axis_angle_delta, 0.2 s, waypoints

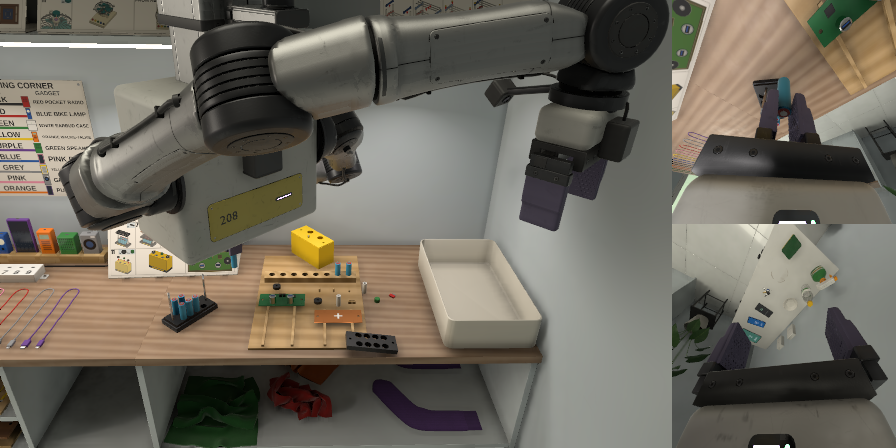R 579 31 723, 0 0 -100, 0 100 0, 94. L -342 222 190, 0 0 -100, 98 -17 0, 16. Base. Camera 735 -486 944, -60 64 -47, 72 69 2

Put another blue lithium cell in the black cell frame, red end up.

right position: 0.0 0.0 0.0
left position: -3.9 -9.0 0.4; rotation: 0.01 -0.01 1.00 11.2; gripper: 0.0
base: 0.0 0.0 0.0
